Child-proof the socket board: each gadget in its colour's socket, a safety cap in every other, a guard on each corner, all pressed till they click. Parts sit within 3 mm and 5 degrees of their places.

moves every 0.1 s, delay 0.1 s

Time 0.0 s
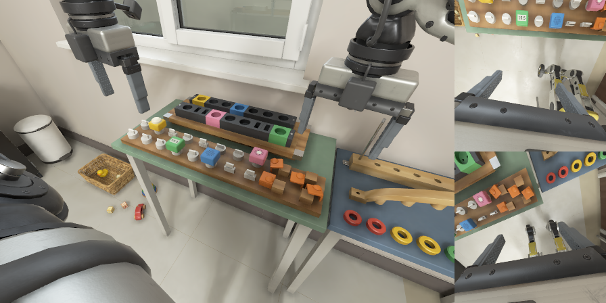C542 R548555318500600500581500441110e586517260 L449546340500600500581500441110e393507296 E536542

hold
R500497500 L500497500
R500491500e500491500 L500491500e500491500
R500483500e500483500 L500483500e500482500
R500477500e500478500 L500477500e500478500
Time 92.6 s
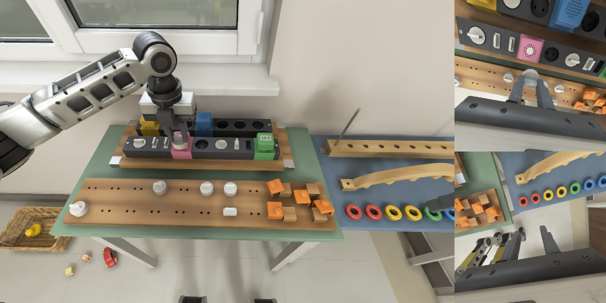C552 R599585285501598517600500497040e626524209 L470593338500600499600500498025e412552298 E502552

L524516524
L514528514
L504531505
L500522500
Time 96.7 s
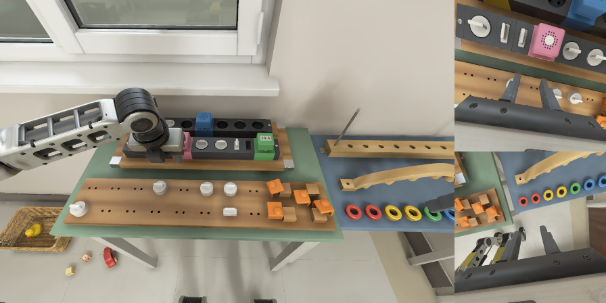C552 R599585285501598517600500497040e626524210 L459609327500597525600500498040e394558282 E502552

L482519480506500500500
L490513489503500500500
L496507497
L500503500500500500500
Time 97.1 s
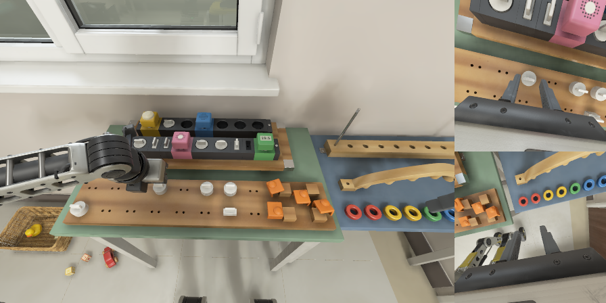C552 R599585285501598517600500497040e626524210 L451616318501594534600500498040e385557270 E502552

L500501500
hold
hold
L500508500
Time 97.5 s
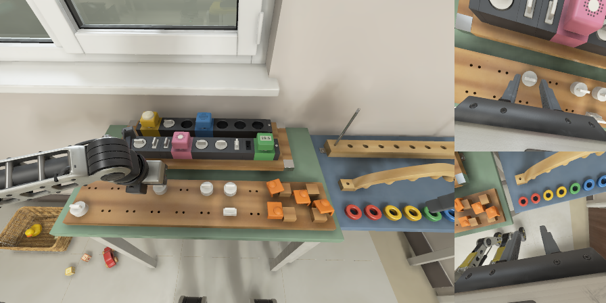C552 R599585285501598517600500497040e626524210 L451617318501594534600500498040e385557269 E502552

L500515501
L500514500
L500510500
L500506500
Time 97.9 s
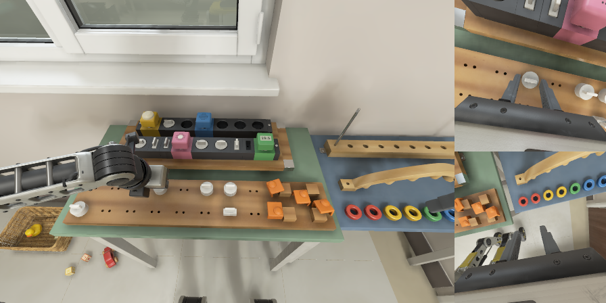C552 R599585285501598517600500497040e626524209 L451622318501594534600500498040e386559269 E502552

Le501499503
hold
hold
L500500500
L500500500500499500460
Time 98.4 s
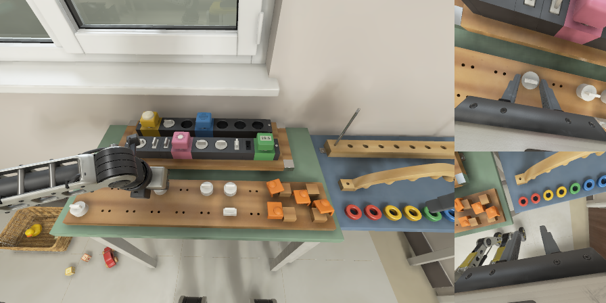C552 R599585285501598517600500497040e626524210 L451623318501594534600500498040e386559269 E502552

hold
hold
hold
L501493500
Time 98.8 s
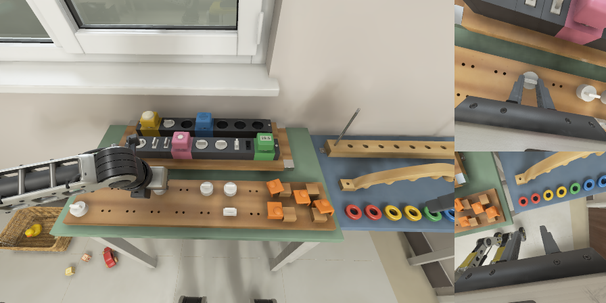C552 R599585285501598517600500497040e626524210 L451623318500594534600500499025e386560269 E502552

L501481501
L509475507
L523476515e517501525
L534478522500501501500
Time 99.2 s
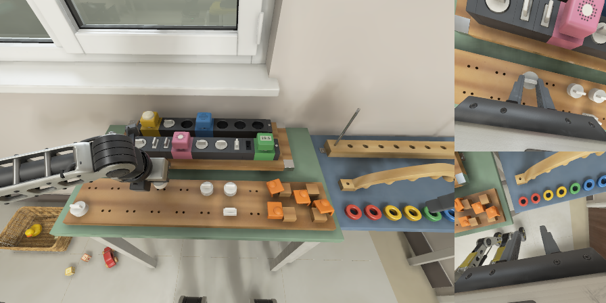C552 R599585285501598517600500497040e626524210 L454615320501594534600499499025e387558271 E502552

L539480525
L540481526
L540480526
L540480526
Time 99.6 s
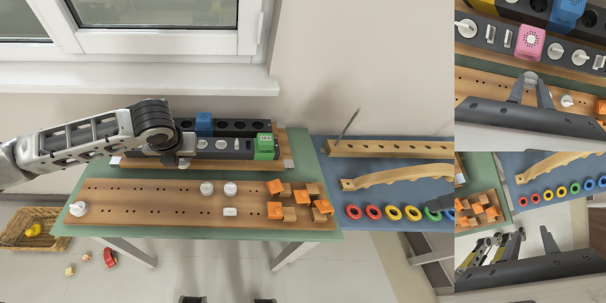C552 R599585285501598517600500497040e626524210 L471606331500594534600500498025e401561286 E502552

L539480526
L538481527e538489524
L537483528501501499500
L530490531
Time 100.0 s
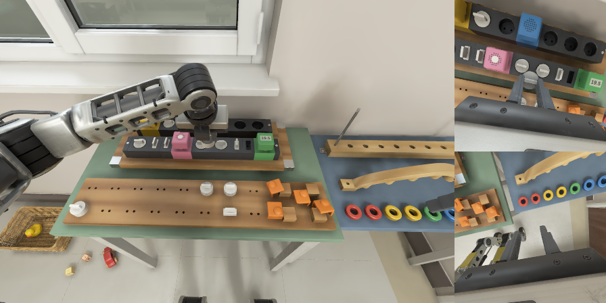C552 R599585285501598517600500497040e626524210 L488598343500594534600500498025e419558298 E502552

L518499535
L508506538
L502510538
L500512536
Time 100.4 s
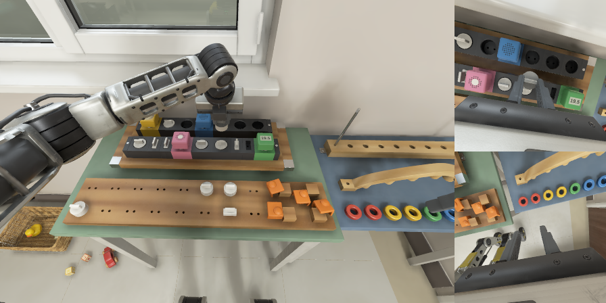C552 R599585285501598517600500497040e626524210 L496598358501594534600500498025e432555303 E502552

L499514533
L499513523
L499508510
L499504502
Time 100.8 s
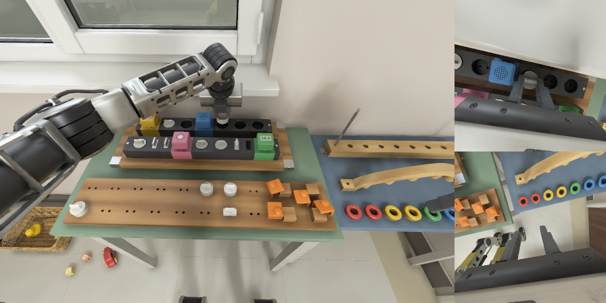C552 R599585285501598517600500497040e626524209 L496603370501594534600500498025e440554305 E502552

L499503500
hold
hold
hold
L499506500499500500500
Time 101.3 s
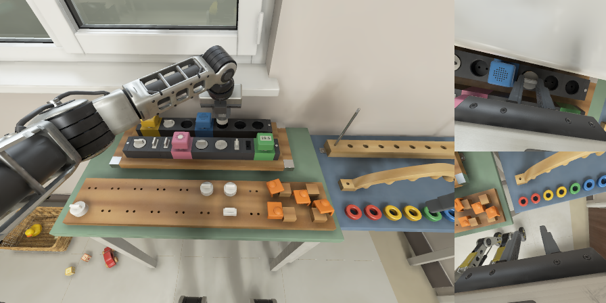C552 R599585285501598517600500497040e626524210 L496604370501594535600500498025e440554305 E502552

L499512501
L500515500
L500516500
L500515500
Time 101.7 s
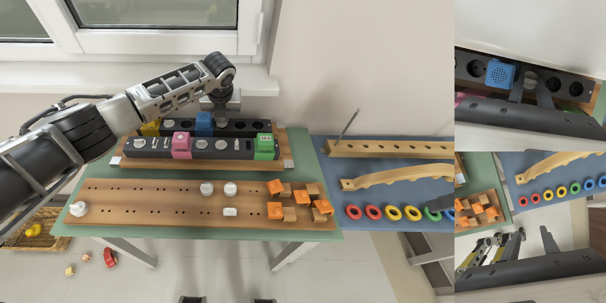C552 R599585285501598517600500497040e626524210 L495608370501594534600500498025e441556304 E502552

L500515500
L500517500e502503499
L499524500
L499525500
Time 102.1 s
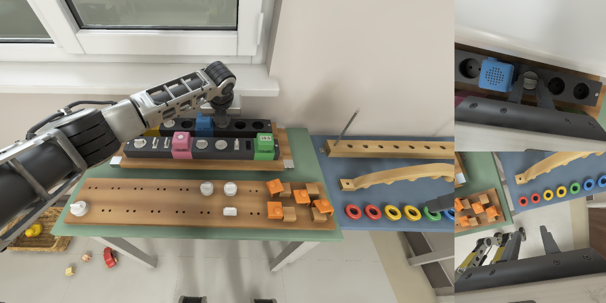C552 R599585286501598518600500497040e626524210 L496612371501594535600500498025e442557304 E502552

L499522500
L499511500
L499500500
L499498500
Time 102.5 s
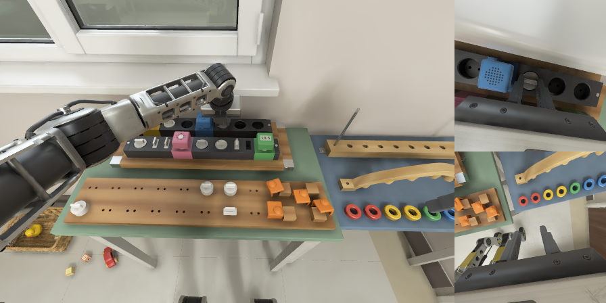C552 R599585286501598518600500497040e626524210 L496612371501593536600500498025e441557304 E502552

hold
hold
hold
L500497500500500500510
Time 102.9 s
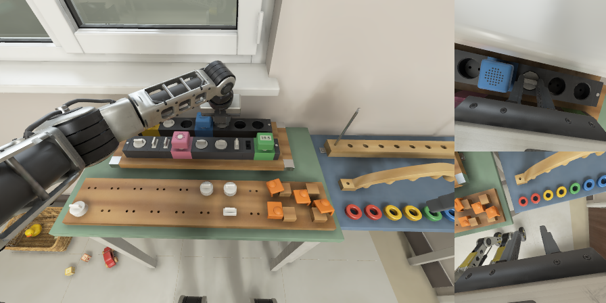C552 R599585285501598517600500497040e626524209 L496612370501594534600500497025e441557303 E502552

hold
hold
hold
R498501501 L500499500
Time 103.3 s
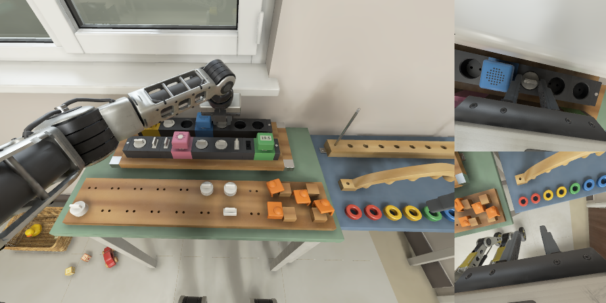C552 R599585285501598517600500497040e626524210 L496611371501594534600500497035e441557304 E502552

R488504505 L499487499
R476507509499500500500 L497474497
R465511513498500500500 L487469489499500500500
R458513515497500501500 L475470479498500500500
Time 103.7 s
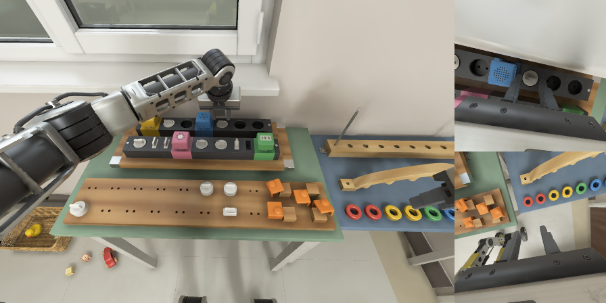C552 R592587288501599516600500497040e628525216 L494604369501594534600500497035e439555304 E502552

R454514517497500500500 L466480472498500500500
R454514517498500500500 L461490467497500501500e453500487
R454514517498500500500 L459495465e453500483
R454514516498500500500 L459496465497500500505e455500480
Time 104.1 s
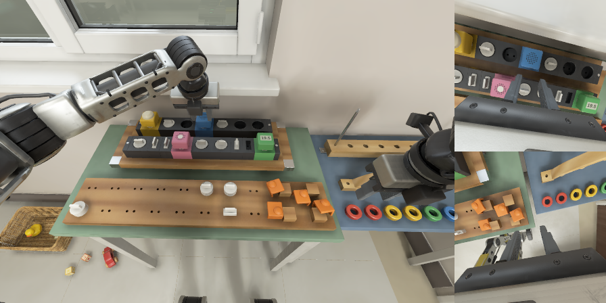C552 R572593296501599512600500497040e629530242 L479595357501595532600500497035e421554301 E502552

R453514513498500501500e478513558 L459496465497500500500
R452514511498500501500 L459496465497500500500
R451514508498500500500 L459495464497500500500
R451515504497499500500 L459496464497500500500
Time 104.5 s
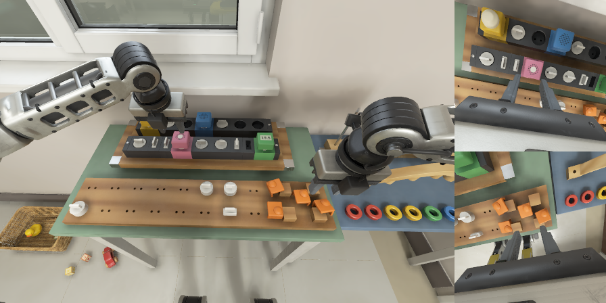C552 R551600302501600509600500497040e619536268 L461593341501596528600500497040e402553291 E502552

R451514501 L459496465497500500500
R451514499498500501500 L459495465497500501500
R451515497497500501500 L459495464497500501500
R451515496 L460495465497500500500
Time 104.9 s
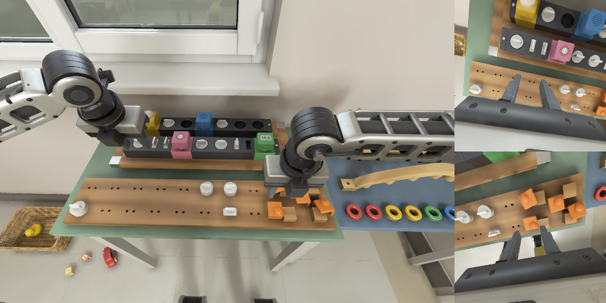C552 R529606302500600505600500497040e602544287 L443590326500597525600500497040e385548275 E502552

R451514496498500500500 L460495465497500500500
R453514495497500500500 L460495465497500500500
R460516496 L459495465497500500500
R469516497499500501500 L459495465497500500500
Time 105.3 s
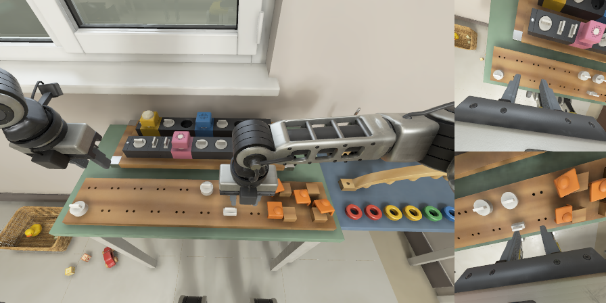C552 R508613300501600500600499497040e581551297 L425588310501598521600500497040e372536253 E502552

R483511499 L460494466
R496506500 L462494467498500500500e505458446
L468495473498500500500
R501501500 L476497481498500500500
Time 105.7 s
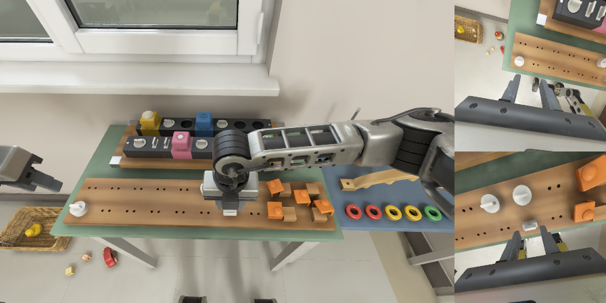C552 R502618300500600500600500497040e573555299 L408586296501598519600500497040e370516228 E502552

L487499490
hold
hold
R499507500 L500500500
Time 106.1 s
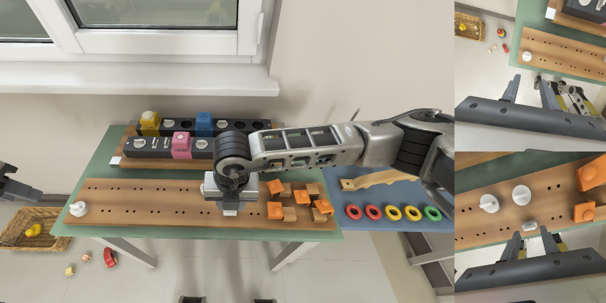C552 R502618299500600500600500497040e573555298 L403585292501599517600500497040e373511220 E502552

R499514501
R500514500
R500511500
R500506500
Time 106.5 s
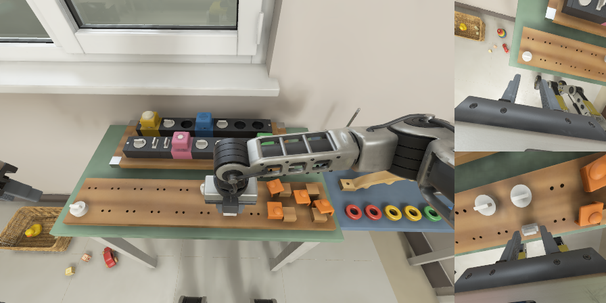C552 R502623300500600500600500497040e573557298 L403585292501599517600500497040e373511220 E502552

R500502500500500500460
hold
hold
hold
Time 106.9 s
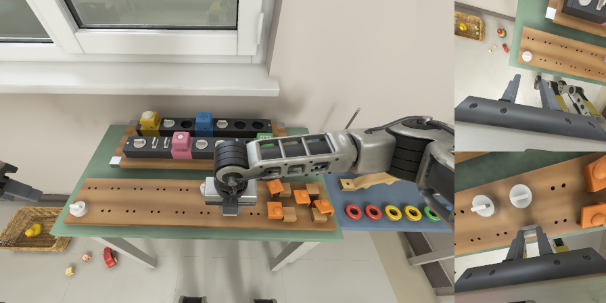C552 R501624300500600500600500497024e573558297 L403585292501599517600500497040e373511220 E502552

R500498500
R500486500
R500473502500501500500
R503467509500506500500
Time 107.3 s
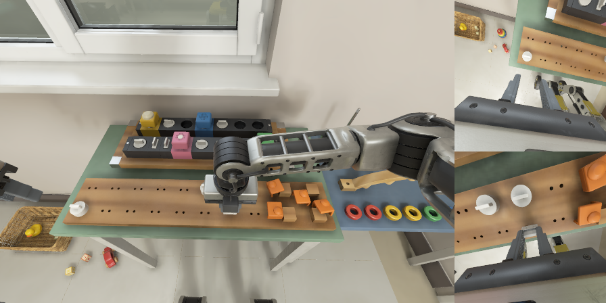C552 R501620300500600500600500497024e573556298 L403585292501599517600500497040e373511220 E502552

R506468518500515500500
R509476529500527500500
R511485537500536500500
R512490541500540500500
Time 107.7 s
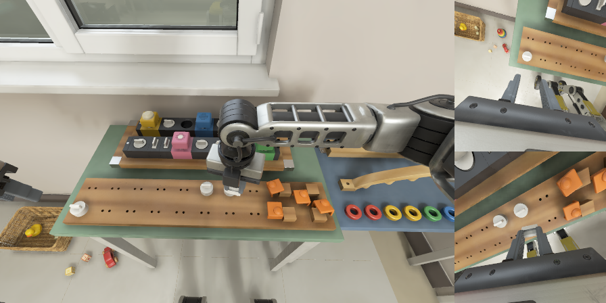C552 R504607310500600500594500467024e576550300 L403585292501599517600500497040e373511220 E502552

R514492543500542500500
R514492544500542500500
R513492544501541500500
R512492544501541500500
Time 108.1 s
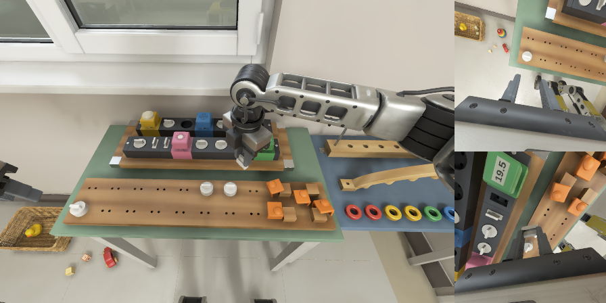C552 R511604329500600499555500417024e577549300 L403585292501599517600500497040e373511220 E502552

R513493542500540500500
R511500534500532500500
R507507524501523499500
R503508513501512500500
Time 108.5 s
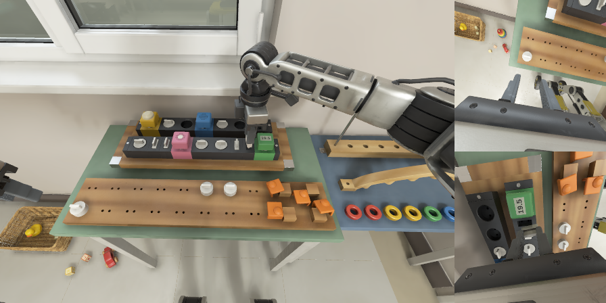C552 R516602345500600499504499400024e573547301 L403585292501599517600500497040e373511220 E502552

R501505504
R501503500
hold
hold
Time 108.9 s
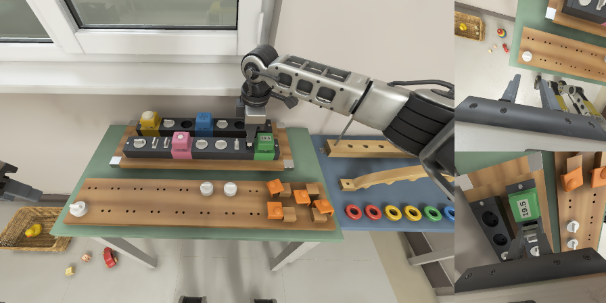C552 R516604347499600500498500400024e572548301 L403585292501599517600500497040e373511220 E502552

hold
R500506500500500499500
R500513500
R499516500
R500516500
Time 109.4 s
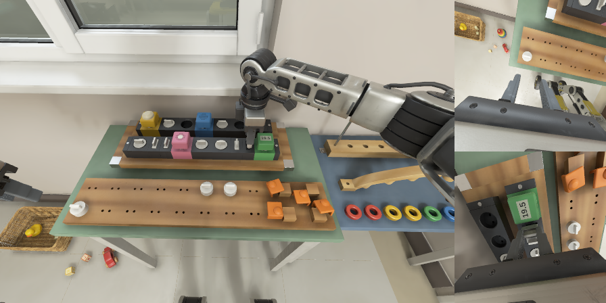C552 R516607347501600500498500400024e571549301 L403585292501599517600500497040e373511220 E502552

R500515500
R500515500
R500516500
R501521500
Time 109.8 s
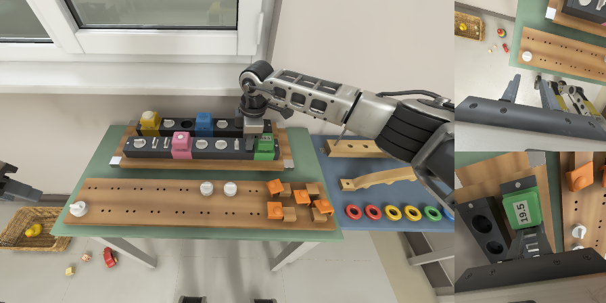C552 R516613348500600500498500400024e570551301 L403585292501599517600500497040e373511220 E502552

R501523499
R501519499
R501509499
R501500499
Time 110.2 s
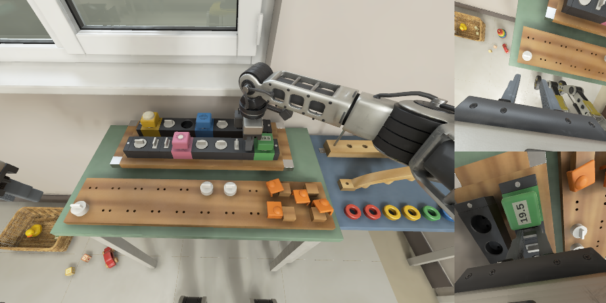C551 R516614348500600501498501400025e570552302 L403586292501598517600500497040e373511221 E502552

R501498499
R501497499
hold
hold
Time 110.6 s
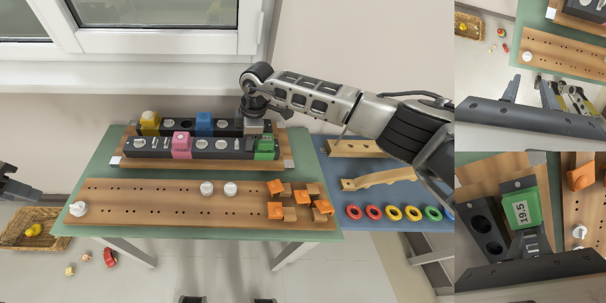C552 R516613347500600500498500400024e571551300 L403585292501599517600500497040e373511220 E502552

R501497500500500499510
hold
R500497499
R499488499
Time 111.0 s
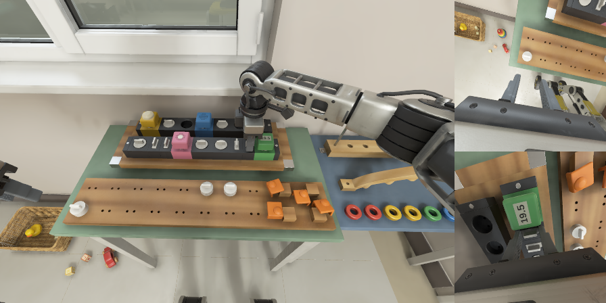C552 R516612347501600500498500400034e571551301 L403585292501599517600500497040e373511220 E502552

R499478497500499500500
R497479492501490499500
R495488486503480496500
R492498481505471494500
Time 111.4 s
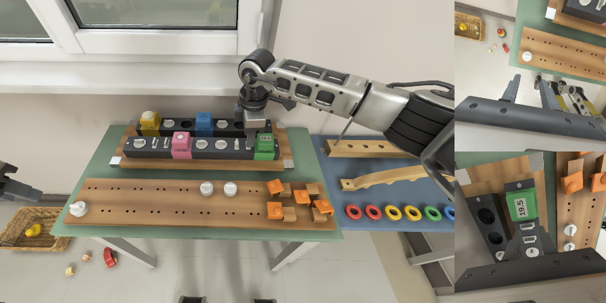C552 R515605345502600502509502400034e572548301 L403585292501599517600500497040e373511220 E502552

R490505478506465494505
R489509475506462494500
R488510474506461493500
R488510474507462493500
